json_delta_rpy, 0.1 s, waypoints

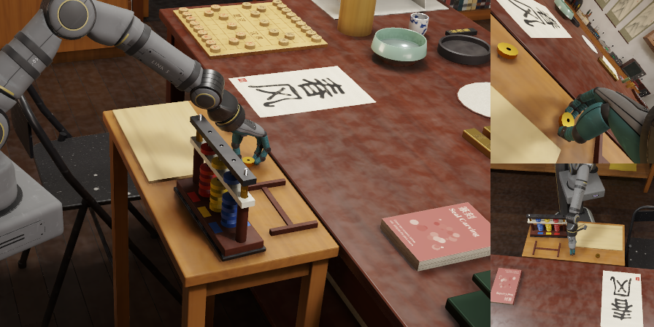R 594 -165 16, 0 0 -100, 93 -37 0, 24, tips 12 21 105, 20 58 105, 5 57 106. Base. Camera -472 -1236 944, 60 60 -53, 74 -67 6

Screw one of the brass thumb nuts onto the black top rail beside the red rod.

{"arm": {"position": {"x": -1.3, "y": -0.1, "z": 19.5}, "rotation": {"roll": -0.2, "pitch": -0.4, "yaw": 0.0}, "grip": 0.08, "thumb": {"thumb_x": 1.1, "thumb_y": 8.1, "thumb_z": -2.2}, "index": {"index_x": 0.1, "index_y": -3.6, "index_z": -0.5}, "middle": {"middle_x": 0.0, "middle_y": -3.0, "middle_z": -2.0}}, "base": {"forward": 0.0, "left": 0.2, "turn_left": 0.0}}
